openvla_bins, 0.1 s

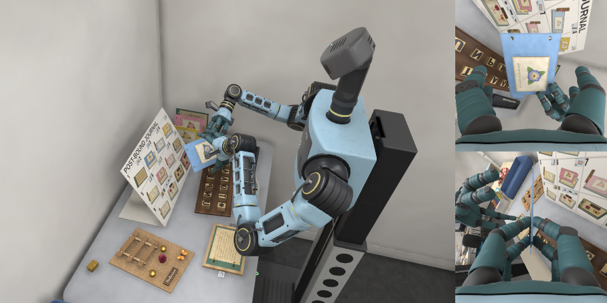R -59 -54 1349, -37 87 -34, -53 10 84, 0, tips 19 -4 130, 19 8 130, -19 6 130, -19 -6 130. L -66 -1 1270, -52 10 85, -35 -93 -10, 112, tips 19 74 127, 19 -74 126, -19 -74 126, -19 74 126. Base. Camera 1083, 9 -76 -64

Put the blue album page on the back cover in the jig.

128 128 128 128 128 128 0 128 128 128 128 128 128 128 128 128 128 128 128 124 129 135 127 130 128 255 128 128 128 128 128 128 128 128 128 128 128 128 128 128 128
